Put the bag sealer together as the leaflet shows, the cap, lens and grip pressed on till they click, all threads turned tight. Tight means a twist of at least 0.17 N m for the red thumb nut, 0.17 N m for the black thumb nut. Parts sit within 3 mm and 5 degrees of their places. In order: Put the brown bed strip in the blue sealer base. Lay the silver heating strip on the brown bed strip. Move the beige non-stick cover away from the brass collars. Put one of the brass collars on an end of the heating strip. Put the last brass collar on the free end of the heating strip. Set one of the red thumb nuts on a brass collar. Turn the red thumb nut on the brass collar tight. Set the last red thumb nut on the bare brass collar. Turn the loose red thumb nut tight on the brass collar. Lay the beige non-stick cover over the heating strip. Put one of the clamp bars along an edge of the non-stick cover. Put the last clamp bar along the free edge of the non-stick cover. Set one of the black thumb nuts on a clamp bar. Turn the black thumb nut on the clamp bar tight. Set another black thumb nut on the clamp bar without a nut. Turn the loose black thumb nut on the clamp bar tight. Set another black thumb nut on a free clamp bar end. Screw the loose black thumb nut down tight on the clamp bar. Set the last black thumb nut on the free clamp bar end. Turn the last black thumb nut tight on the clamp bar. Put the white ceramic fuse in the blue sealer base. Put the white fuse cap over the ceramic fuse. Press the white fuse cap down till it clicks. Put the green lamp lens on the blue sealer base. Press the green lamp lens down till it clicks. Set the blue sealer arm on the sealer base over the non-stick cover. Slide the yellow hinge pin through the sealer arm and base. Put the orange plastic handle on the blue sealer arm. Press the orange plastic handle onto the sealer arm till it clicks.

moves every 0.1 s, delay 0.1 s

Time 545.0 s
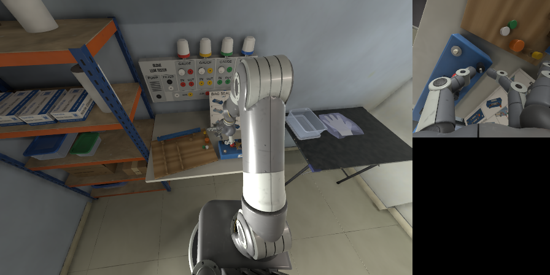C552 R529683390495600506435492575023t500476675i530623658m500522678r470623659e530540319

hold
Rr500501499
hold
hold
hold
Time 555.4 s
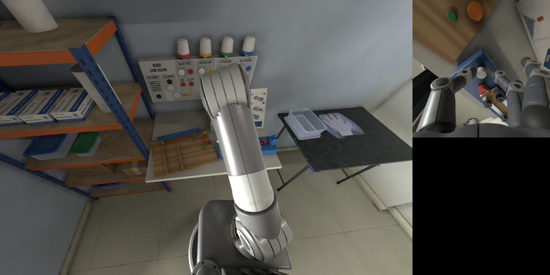C552 R529683390501600500556499583016t500479676i530594676m500519678r470594676e511546320

Rt500502499i500512494r500512494
Rt500504499i500511494m500494498r500511494
Rt500507498i500505497m500490497r500505497
R500499500t500509497i500497502m500486495r500497502
Ri500493504r500492504
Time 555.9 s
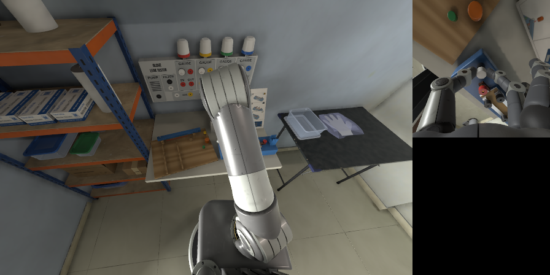C552 R529683390501600500556499583015t500480675i530606670m500518678r470606670e511546320

R500500500t500509497i500493504m500486495r500492504
R500502500i500493504r500493503
R501503500i500495503r500495502
R501503500
R500502500
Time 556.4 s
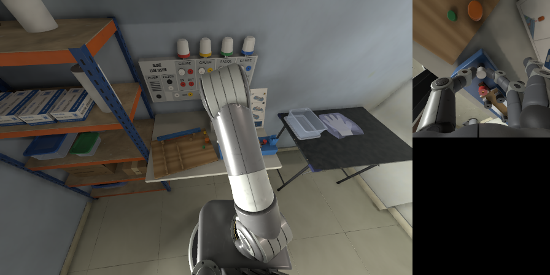C552 R529684390501600500556499583015t500480675i530597676m500518678r470596675e511546320

hold
hold
Rt500504499m500493498
Rt500499500m500499500
Rt500498500m500501500
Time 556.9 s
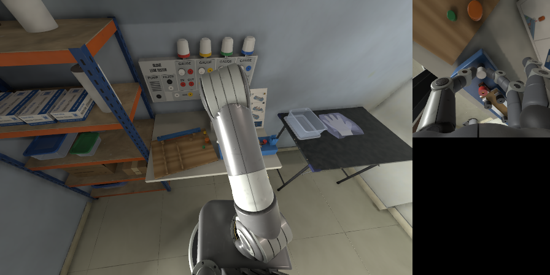C552 R529684390501600500556499583016t500479676i530596676m500519678r470596675e511546321

Rt500497500m500503500
Rt500497500m500504500
Rt500494500i500508496m500507500r500508496
Ri500517490r500518490
Rt500496500i500517490r500518490
Ri500516489r500518488
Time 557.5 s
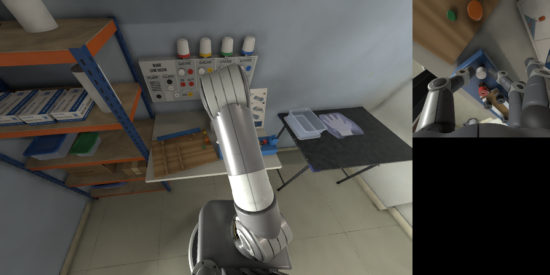C552 R529684390501600500556499583030t500473676i530607670m500526678r470607669e511546321

Ri500513490r500513491
Rt500499500i500510492r500509493
Rr500505496
R500498500i500503497
R500495500r500503497
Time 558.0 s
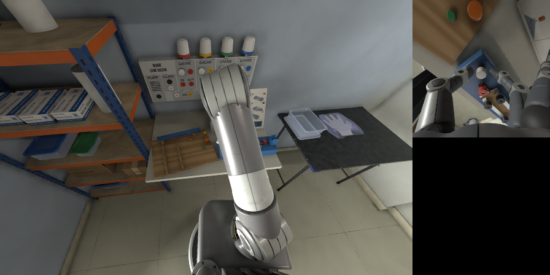C552 R529684390501600500556499583032t500471676i530624658m500527678r470622659e511546320

R501491500i500501499r500502498
R501487500i500504496r500502498
R500486500t500505500i500504497m500495500r500502498
R500488500
R500492500
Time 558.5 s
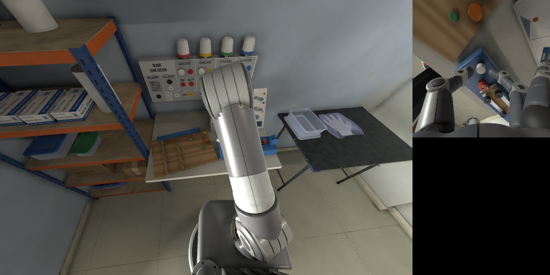C552 R529678390501600500556499583029t500473676i530623658m500525678r470622659e512543317

Rt500505500m500495500
Rt500505500m500495500
Rm500495500
Rt500505500m500495500
Rt500504500m500495500
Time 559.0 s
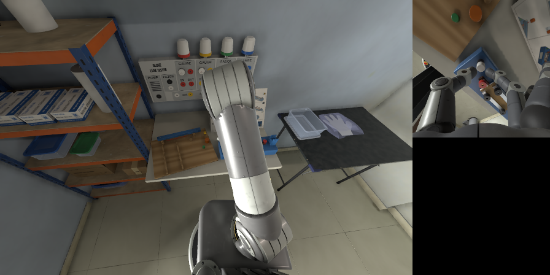C552 R529677390501600500556499583015t500479676i530625657m500518678r470622660e512543317

Rt500504500m500495500
Rt500504500m500495500
Rt500504500m500495500
Rt500504500m500495500
Rt500504500m500495500
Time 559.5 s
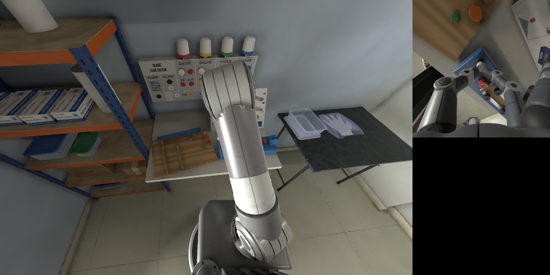C552 R529677390501600500556499583002t500485676i530625657m500511678r470622660e512543317

R500501500t500504500
R501503500t500505500
R501506500t500509496i500497502m500485493r500501499
R500507500t500505498i500493506m500491496r500492506
R499509499t500502499i500493506m500494498r500493505
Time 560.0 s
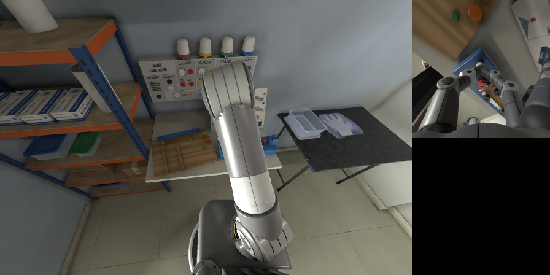C552 R529678390501600501556499583000t500489676i530623658m500507678r470621660e512544318

R499512499t500505498i500493506m500491497r500498501
R499515499i500495504r500506495
R499516498i500498501m500491497r500509493
R499517498t500508497m500490497
R499518498499500500500m500489497
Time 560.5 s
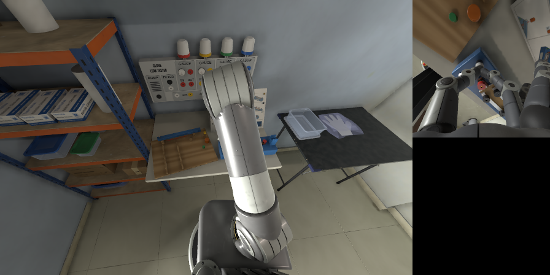C552 R529679391501600501556498583000t500487676i530615665m500506676r470614666e512544319

Rt500509497m500488496
hold
Rt500511496i500499501m500486495r500503498
Rt500512496m500485495
R498516498t500512495i500498502m500484494r500502499
